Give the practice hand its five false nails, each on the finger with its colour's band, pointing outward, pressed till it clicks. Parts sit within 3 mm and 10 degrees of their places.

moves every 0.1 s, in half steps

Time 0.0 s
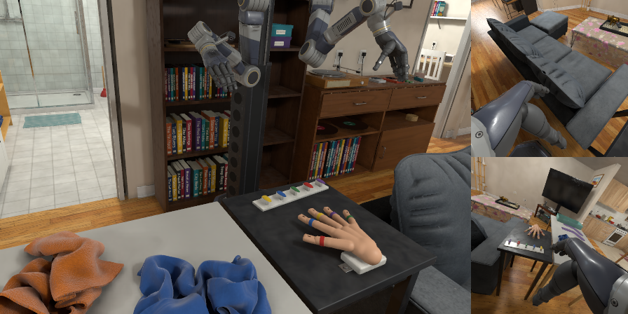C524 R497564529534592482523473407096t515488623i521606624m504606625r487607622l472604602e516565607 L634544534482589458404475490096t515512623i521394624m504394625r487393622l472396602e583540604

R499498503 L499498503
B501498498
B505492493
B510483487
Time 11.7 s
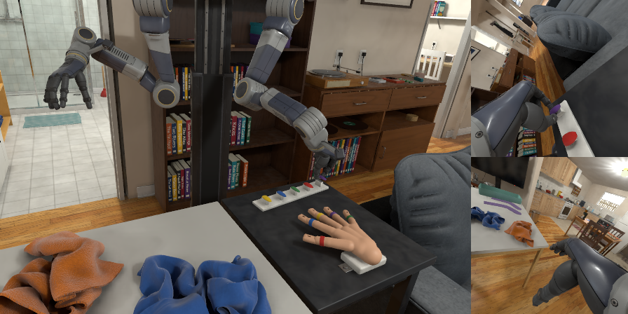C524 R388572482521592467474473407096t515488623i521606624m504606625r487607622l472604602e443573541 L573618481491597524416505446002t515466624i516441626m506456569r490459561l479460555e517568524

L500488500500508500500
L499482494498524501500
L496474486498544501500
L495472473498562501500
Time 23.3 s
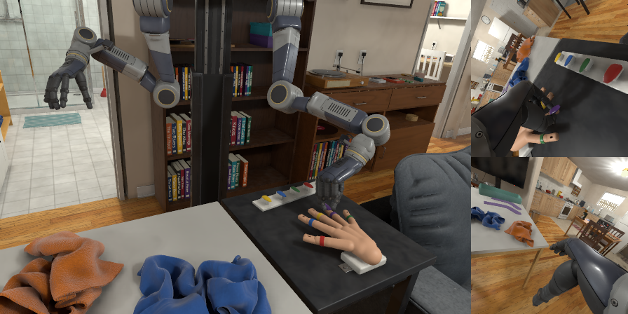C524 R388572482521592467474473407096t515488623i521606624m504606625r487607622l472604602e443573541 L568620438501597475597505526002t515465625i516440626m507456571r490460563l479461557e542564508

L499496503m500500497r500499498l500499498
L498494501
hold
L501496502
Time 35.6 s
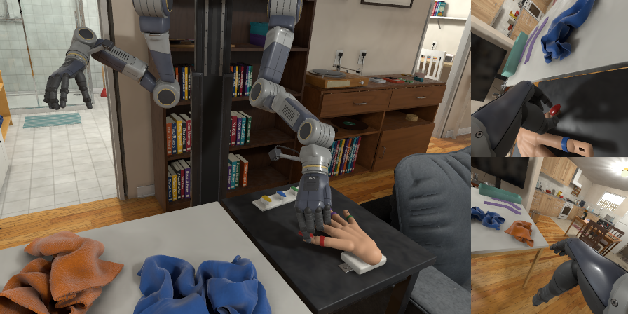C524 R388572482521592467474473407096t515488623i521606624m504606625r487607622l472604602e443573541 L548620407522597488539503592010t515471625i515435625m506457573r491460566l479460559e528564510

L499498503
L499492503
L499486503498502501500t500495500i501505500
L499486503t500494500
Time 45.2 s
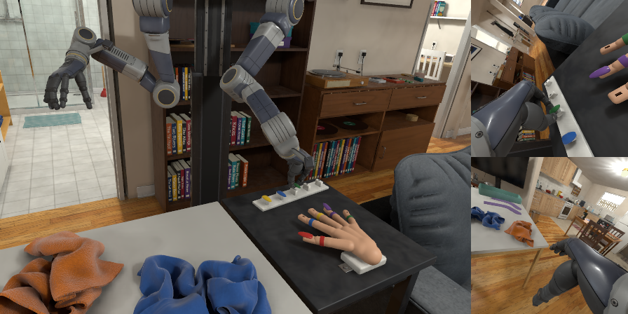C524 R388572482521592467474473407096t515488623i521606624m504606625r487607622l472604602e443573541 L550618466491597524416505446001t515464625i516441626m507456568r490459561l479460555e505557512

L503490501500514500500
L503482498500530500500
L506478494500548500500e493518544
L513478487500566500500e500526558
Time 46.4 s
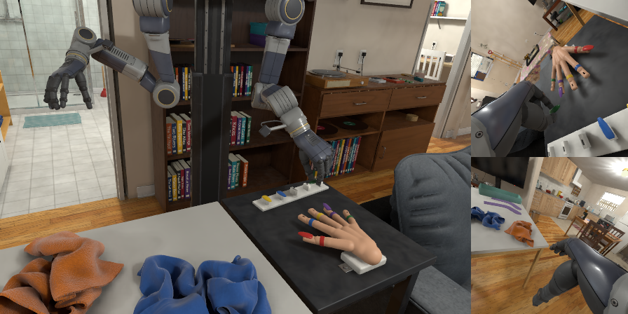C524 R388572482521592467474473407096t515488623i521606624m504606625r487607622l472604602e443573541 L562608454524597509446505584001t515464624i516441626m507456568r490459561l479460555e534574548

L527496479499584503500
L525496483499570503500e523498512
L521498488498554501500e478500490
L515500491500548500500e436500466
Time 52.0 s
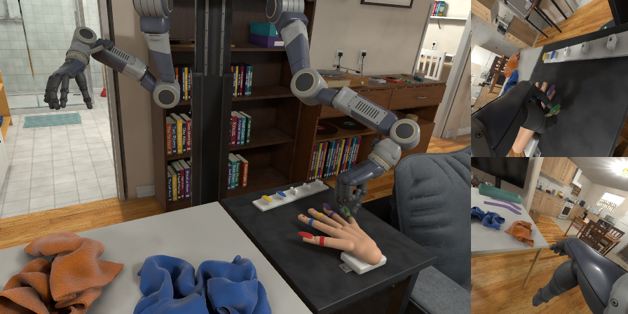C524 R388572482521592467474473407096t515488623i521606624m504606625r487607622l472604602e443573541 L580619435499597475600500495006t515468625i516438626m506456572r490460566l478461559e557553496

L499486503501496506500t500494500i500506500m500500502
L499484503500494507500
L499488503t500494500i500507500
L499494503501498502500t500495500i501507500
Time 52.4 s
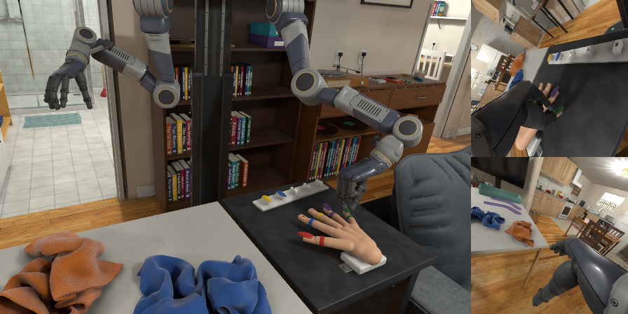C524 R388572482521592467474473407096t515488623i521606624m504606625r487607622l472604602e443573541 L580617435495597475600504498000t515463625i516443626m506456574r490460566l478461559e557553496

Lt500495500
Lt500498499i501505499
L499502503t501494498i501506498m500500498r500499499l501499499
L499504503m500500497r500500497l501499498
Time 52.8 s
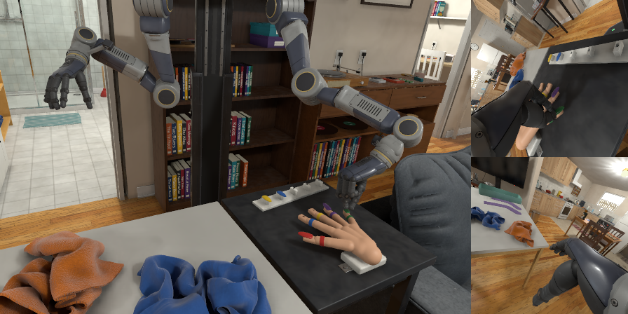C524 R388572482521592467474473407096t515488623i521606624m504606625r487607622l472604602e443573541 L580617435495597475600505499000t515460625i517449626m506456574r490460565l479461559e557552496

L499506503m500500497l501500497
L501512502m500500497r500500497l500500498
L501518502m500500497l500499498
L499522503
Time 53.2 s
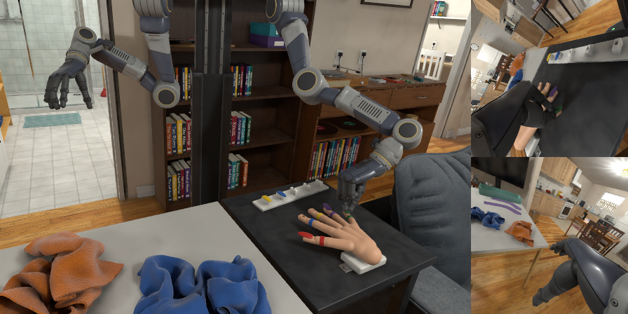C524 R388572482521592467474473407096t515488623i521606624m504606625r487607622l472604602e443573541 L580618435495597475600505499000t515460624i517449625m506456570r490460562l479460556e559552496

L499528503r499499499
L499536503
L499540503
L499542503
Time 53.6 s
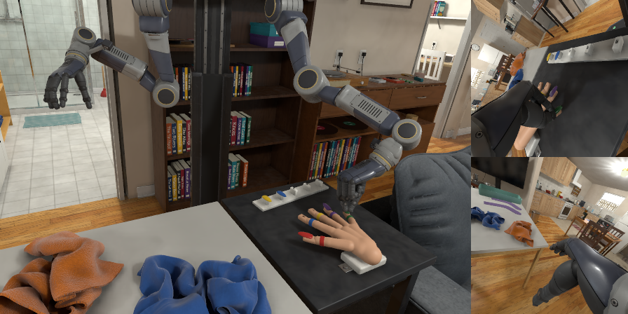C524 R387572483521592467474473407096t515488623i521606624m504606625r487607622l472604602e443573541 L580618435495596474600505499000t515460624i517449625m506456569r490459561l479460555e560551495

L500534504
L500522504
L501508502
L499496503
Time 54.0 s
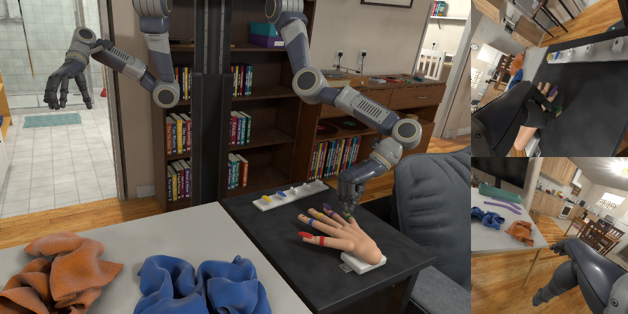C524 R388572482521592467474473407096t515488623i521606624m504606625r487607622l472604602e443573541 L580618435495597475600505499000t515460624i517449625m506456569r490459561l479460555e559552496

L499490503t501496499i501504499
L499490503t501501500i500498500m500500502r500500502l500500501
Lt500507500i499492500m500501505r500501504l500500502
L498498504t500508500i498490500m500500505r500501505
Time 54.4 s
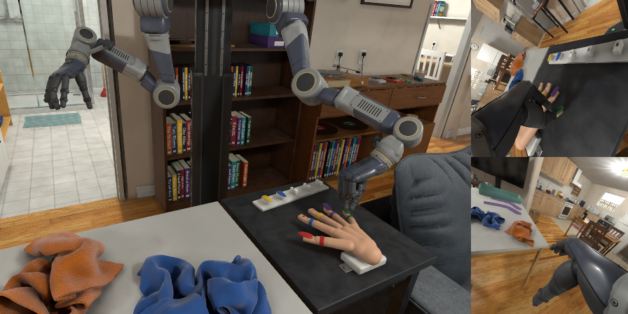C524 R388572482521592467474473407096t515488623i521606624m504606625r487607622l472604602e443573540 L580617435495597476600505499000t515462625i517447626m506456571r490459563l478460556e558553496

L499502503m500500503r500500502l500500502
L501508502r500500501
L501510502i500498500
L498510501l500501501
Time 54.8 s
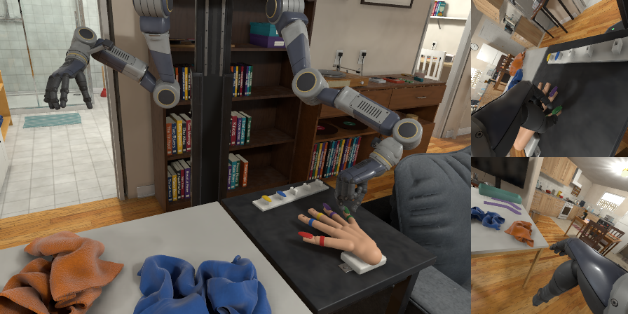C524 R388572482521592467474473407096t515488623i521606624m504606625r487607622l472604602e443573541 L580618435495597476600505499005t515468625i515439626m506456574r490460566l478460558e558552496

L499508503t500494500i501506500l501501501
L501506502i500505500l501501501
Lt500494500i501506500
Lt501497499i501504499
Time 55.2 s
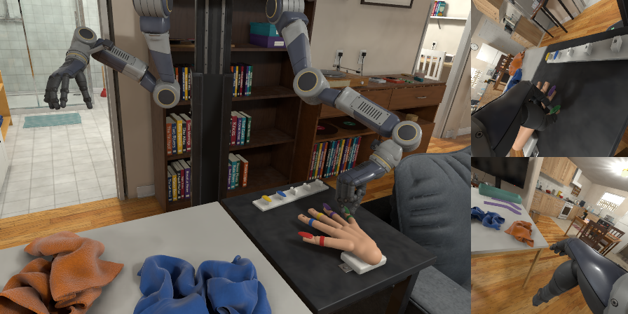C524 R388572482521592467474473407096t515488623i521606624m504606625r487607622l472604602e443573541 L580620435495597475600505499001t515465625i516441626m506456574r490460566l479461559e559552496

Lt501495498i501506498m500500498r500499498l500500498
Lm500500497r500500497
L499500503m500500497r500500497l500500497
L499498503m500500497r500500497
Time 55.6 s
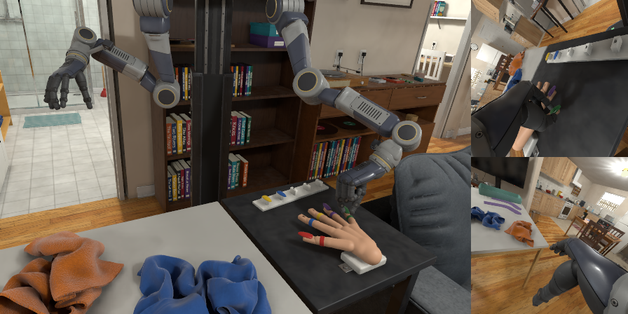C524 R388572482521592467474473407096t515488623i521606624m504606625r487607622l472604602e443573541 L580620435495597475600505499001t515465625i516442626m506456571r490460563l478461557e559552496

L499496503
L499494503
L499494503
hold
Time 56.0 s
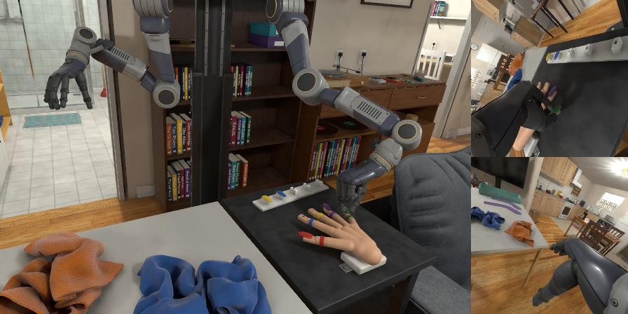C524 R388572482521592467474473407096t515488623i521606624m504606625r487607622l472604602e443573541 L580619435495597475600505499000t515464624i516443626m506456570r490460561l478461556e558553496

Lt500495499m500500499r500499499l500499499
hold
Lm500500499
L498496501500498500500t500498499i500502499
L498492501500492500500t500501500i500501500m500500501r500501500l500501501
L493486504500478500500t500502500i500498500e465518507
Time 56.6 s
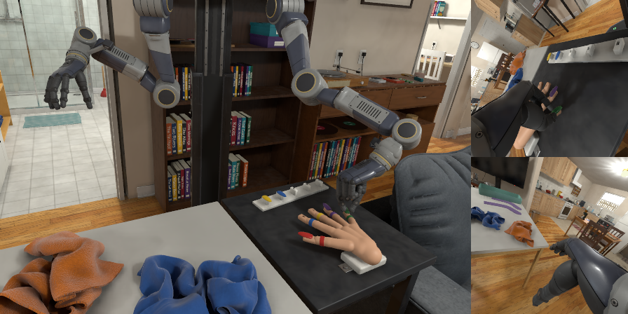C524 R388572482521592467474473407096t515488623i521606624m504606625r487607622l472604602e443573541 L580618435496597475600505501000t515463624i516444625m506456569r490459561l478460555e557553496

L488480507500460500500t500505500i499494500r500500501e440532520
L479478512500442500500t500506500i499492500m500500502r500500502l501500502e418544539
L470478516500426500500m500500502
L465480519500418500500m500500502r500500502
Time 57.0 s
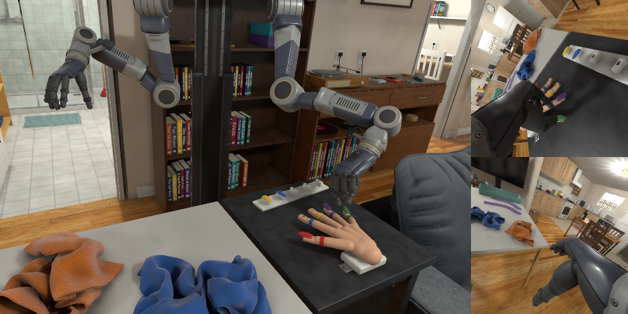C524 R388572482521592467474473407096t515488623i521606624m504606625r487607622l472604602e443573541 L576614437506597476591505542008t515469624i515437625m506456571r490460563l479461557e540562505

L463482520500414500500m500500502r500500502l500500502
L465486519499416498500r500500502e435540613
L469488518499422498500m500500502r500500502e461530614
L470490516500428500500
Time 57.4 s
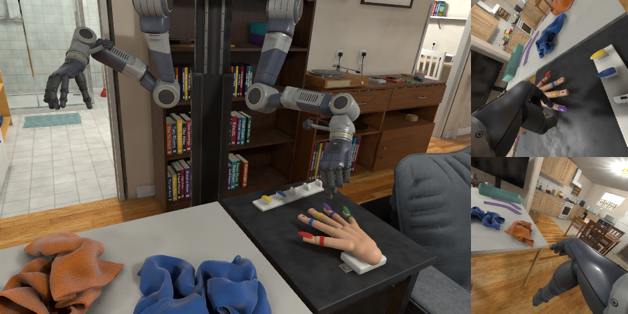C524 R388572482521592467474473407096t515488623i521606624m504606625r487607622l472604602e443573541 L569611442520597485549504587009t515470624i515436626m506456573r490460565l478461559e526571529

L470492513498434501500r500500501
L469492511498438501500
L471492510498438501500
L469494511498432501500e498502524
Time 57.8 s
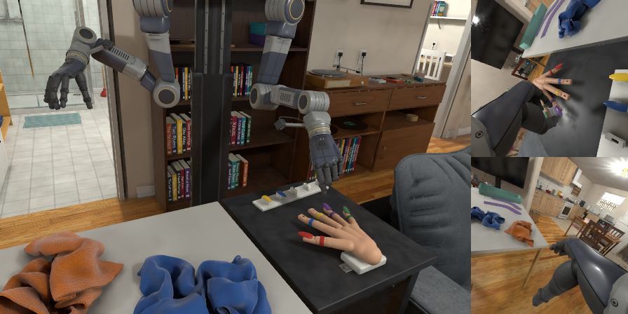C524 R388572482521592467474473407096t515488623i521606624m504606625r487607622l472604602e443573541 L563609445525597495502504600009t515470624i515436626m506456574r490460566l478461559e531574546

L467494515498426501500e458494499
L464494517500420500500e420484478
L463498520503414501500e391470458
L459498522501410502500
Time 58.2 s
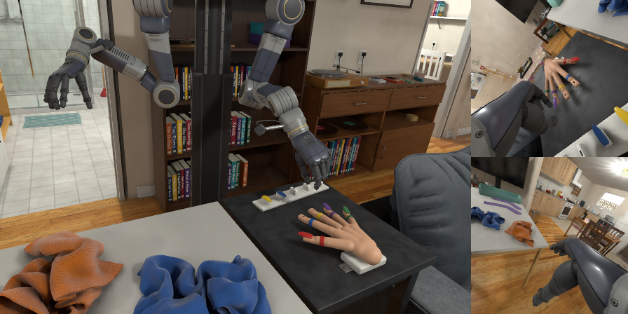C524 R388572482521592467474473407096t515488623i521606624m504606625r487607622l472604602e443573541 L556608449524597509446505584009t515470624i515436626m506456574r490460566l478461559e516571542

L459498522501406502500
L461498521503406501500
L465496519502406499500
L468496517500408500500
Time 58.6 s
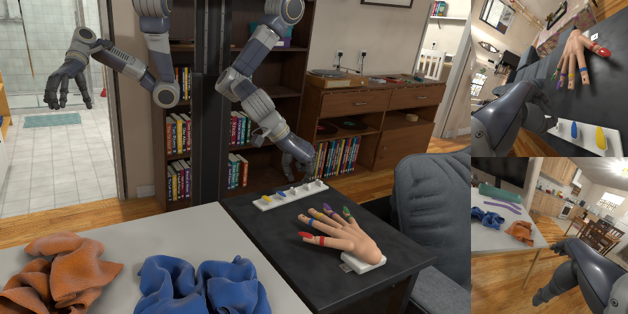C524 R388572482521592467474473407096t515488623i521606624m504606625r487607622l472604602e443573541 L547608454512597522404505529009t515470624i515436626m506456574r490460566l478461559e499560527

L472498516500412500500e469438412
L475500517500420500500e482442418
L479502515500430500500e497454432
L485502514501444502500
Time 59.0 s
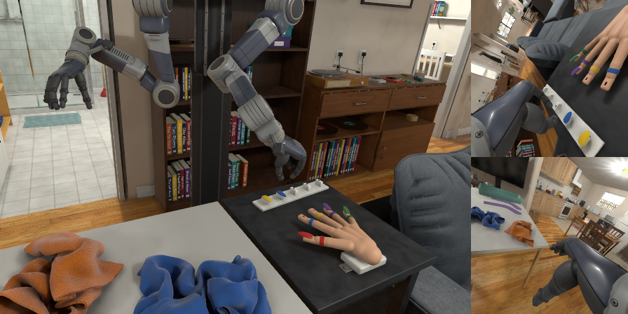C524 R388572482521592467474473407096t515488623i521606624m504606625r487607622l472604602e443573541 L541608457497597525405506469009t515470624i515436626m506456574r490460566l478461559e495548511

L489502509501458502500
L492504507500470500500
L494504506500484500500
L499504505500492500500
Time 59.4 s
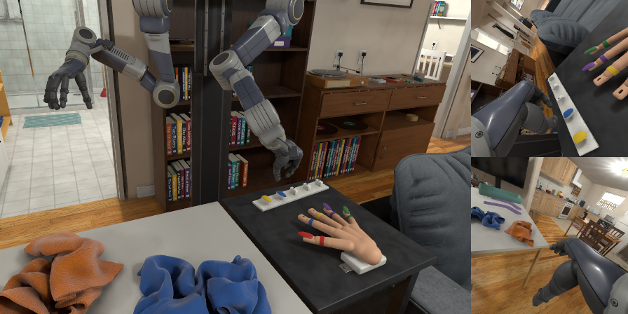C524 R388572482521592467474473407096t515488623i521606624m504606625r487607622l472604602e443573541 L538609458492597524415506447009t515470624i515436626m506456574r490460566l478461559e496545505

hold
L501500502
L501500502
L501500502
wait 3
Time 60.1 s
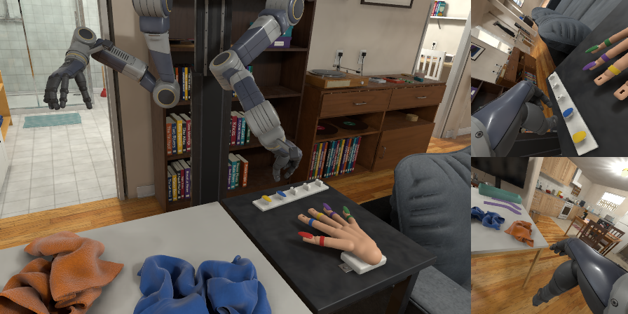C524 R388572482521592467474473407096t515488623i521606624m504606625r487607622l472604602e443573541 L538609458491597524416506446009t515470624i515436626m506456574r490460566l478461559e497545505

L501512502
L501528502
L502538503499500503500
L502540503
